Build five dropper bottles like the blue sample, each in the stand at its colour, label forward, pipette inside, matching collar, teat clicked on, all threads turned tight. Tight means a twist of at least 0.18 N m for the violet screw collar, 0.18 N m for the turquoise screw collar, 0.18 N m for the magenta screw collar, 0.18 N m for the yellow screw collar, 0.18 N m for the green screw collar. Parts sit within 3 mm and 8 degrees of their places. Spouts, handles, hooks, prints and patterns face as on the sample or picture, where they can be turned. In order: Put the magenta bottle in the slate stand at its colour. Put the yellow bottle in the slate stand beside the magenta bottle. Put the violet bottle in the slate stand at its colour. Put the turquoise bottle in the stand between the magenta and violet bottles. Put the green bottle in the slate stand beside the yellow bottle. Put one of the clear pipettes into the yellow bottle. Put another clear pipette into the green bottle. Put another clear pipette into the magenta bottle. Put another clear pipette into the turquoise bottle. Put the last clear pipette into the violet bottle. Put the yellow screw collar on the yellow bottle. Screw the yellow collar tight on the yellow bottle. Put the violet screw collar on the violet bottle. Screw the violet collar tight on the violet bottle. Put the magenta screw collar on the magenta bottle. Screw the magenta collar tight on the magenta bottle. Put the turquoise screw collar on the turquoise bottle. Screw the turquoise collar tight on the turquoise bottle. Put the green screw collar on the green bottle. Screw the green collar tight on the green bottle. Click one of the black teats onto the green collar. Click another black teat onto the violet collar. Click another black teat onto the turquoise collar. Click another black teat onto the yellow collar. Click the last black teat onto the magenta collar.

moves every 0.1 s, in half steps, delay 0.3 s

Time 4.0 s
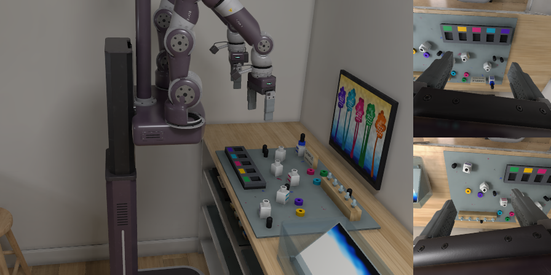C523 R547628617504600502458500591094e489528614 L533627697505600500496500600094e475529706

R499536502e500536500 L499536502e500536500
R500546500e502542501 L500546500e503544499
R498552499e506544500 L500552500e507546498
R498550499e504544499 L498550499e504544499
R500544500e502544501 L497544501e500542500
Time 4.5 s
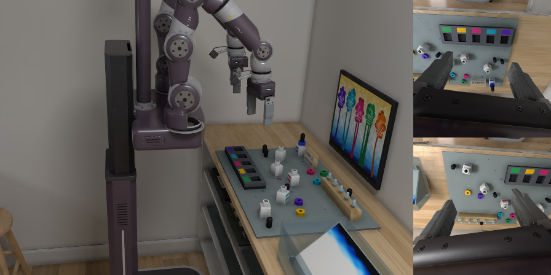C523 R547634617504600502458500591094e490532614 L533633697505600500496500600094e475533706

R499542502e500544500 L497542501e500542500
R497540501e498542499 L498540499e500542500
R498540499e498542499 L500540500e500542500
R500540500e500542500 L500540500e500542500
R500540500e500542500 L500540500e500542500
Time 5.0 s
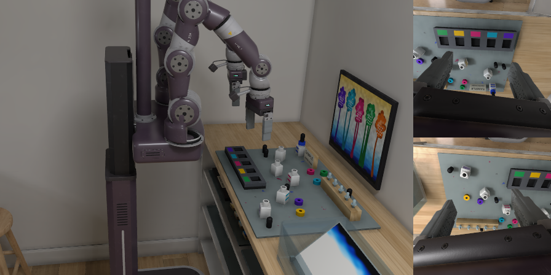C523 R547647617504600502458500591094e491546614 L533647697505600500496500600094e476547706

R500534500e496542501 L500536500e496542501
R500524500e489538500 L499524502e490538503
L497510501
R497500501
hold
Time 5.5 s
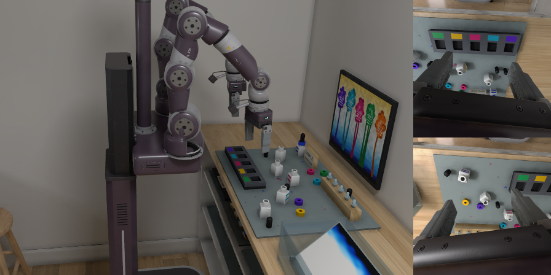C523 R547657616504600502458500591094e490555614 L533656697505600500496500600094e476556706

hold
hold
R507508509500500500462 L495504515500502500500
R517516519500502500500 L488506534500504500500
R535530534499504502500 L476512566499508502500
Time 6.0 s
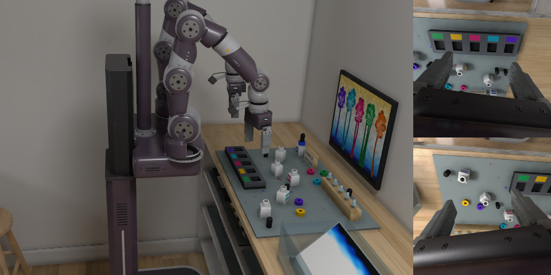C523 R547657616504600502458500591094e489558614 L533657697505600500496500600094e475558706

R548544549499506502500 L467518592501514503500
R561556562499508502500 L463522610501516503500
R568560567499508502500 L460524617501516503500
R569562569500508500500 L457524621502516505500
R569562569500508500500 L456524622503516503500
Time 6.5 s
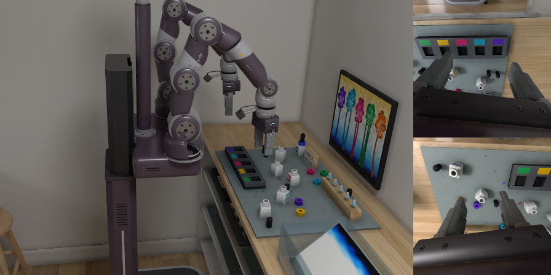C523 R557666626502600501462500593056e506561618 L527660715504600499505501600094e472558708

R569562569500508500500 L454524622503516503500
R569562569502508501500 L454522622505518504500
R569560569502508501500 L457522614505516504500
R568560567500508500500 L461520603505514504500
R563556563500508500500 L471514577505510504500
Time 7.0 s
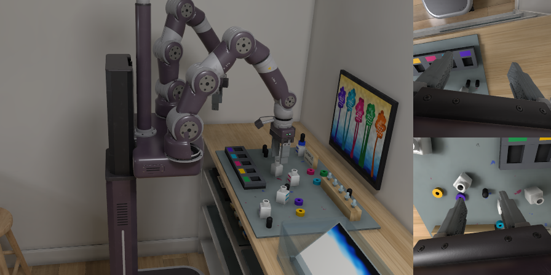C523 R576683645500600499469501595056e531574629 L515667747502600497521502598094e478560715

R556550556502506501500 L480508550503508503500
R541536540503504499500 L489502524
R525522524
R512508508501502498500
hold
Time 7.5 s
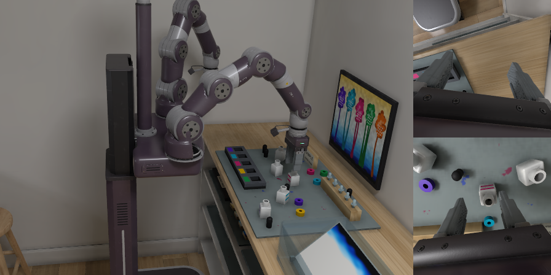C523 R591697660498600499475501597056e546592640 L509671765499600498529502596094e482562726

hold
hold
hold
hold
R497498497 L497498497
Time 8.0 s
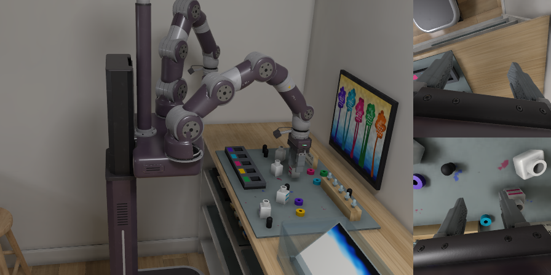C523 R593699661499600499476501597056e547594641 L509670765499600499529501596094e482562726

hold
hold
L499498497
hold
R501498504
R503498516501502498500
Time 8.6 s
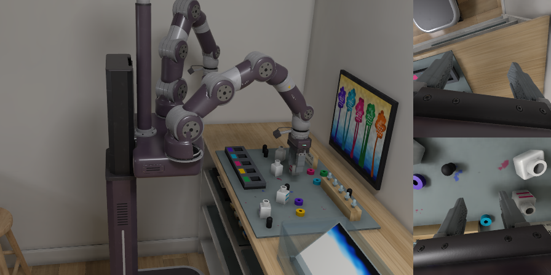C523 R592699661499600499476501597056e547593641 L509670765499600499529501596094e482562725

R507498534501504496500
R513496560502506494500
R516496574503508492500
R518498581503508492500
R516498569503506492500
R509498546502504494500
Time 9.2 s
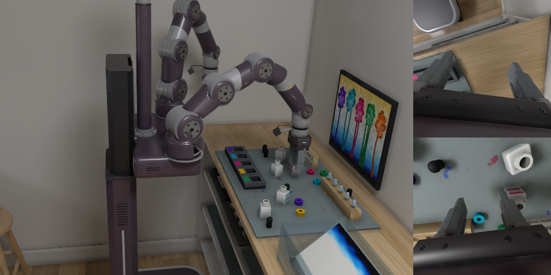C523 R595698671501600500479501598056e546597647 L509670764499600499529501596094e482562725

R505498523
R502498507
hold
hold
R498510499500496500500
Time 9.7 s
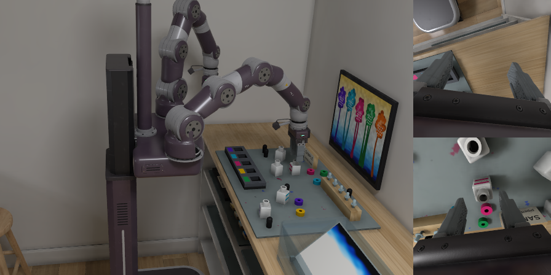C523 R598698684506600500483501599056e546602653 L509670765499600499529501596094e482562725

R498526499500492500500
R499544497
R499554497
R499546497
R499530497
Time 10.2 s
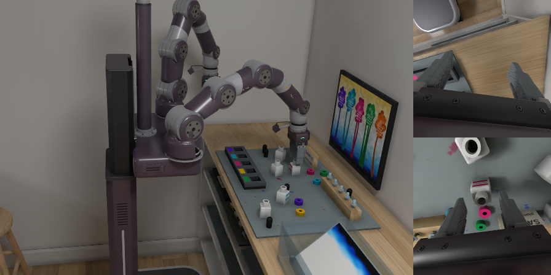C523 R598704684506600500480501598056e548605653 L509670765499600499529501596094e482562725

R499512497
hold
hold
R498498499500500500472
hold
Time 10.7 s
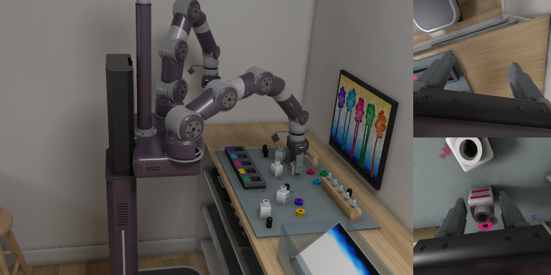C523 R598711684506600501480501598056e549610654 L509670765499600499529501596094e482562725

hold
R499498497
hold
hold
hold
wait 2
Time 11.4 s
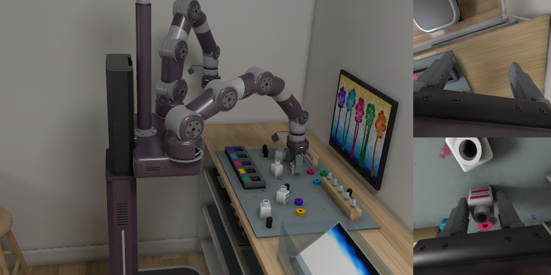C523 R598711684506600500480501598036e549610655 L509670765499600499529501596094e482562725

R499498497501500498490
hold
hold
R498482499
R496464499
R494436498
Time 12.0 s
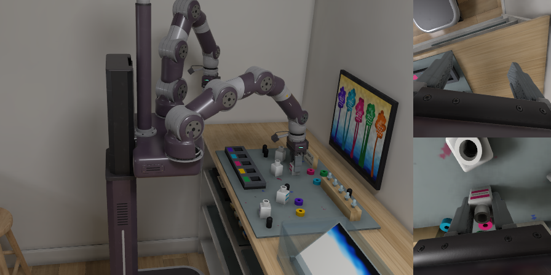C523 R598711684507600501480501598034e549610654 L509670765499600499529501596094e482562725

R485418499
R456424503
R425444509499500502500
R397472514
R379492516499502502500
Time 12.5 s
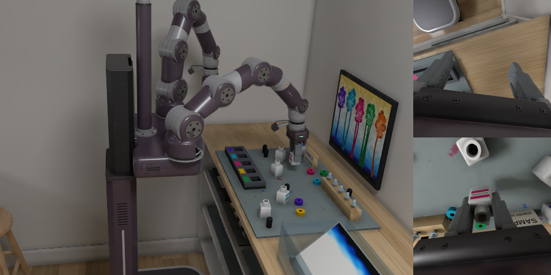C523 R596697685507600501480500598034e546601653 L509670765499600499529501596094e482562725

R371506516
R374512514
R383524513501502503500
R398534512
R432538507
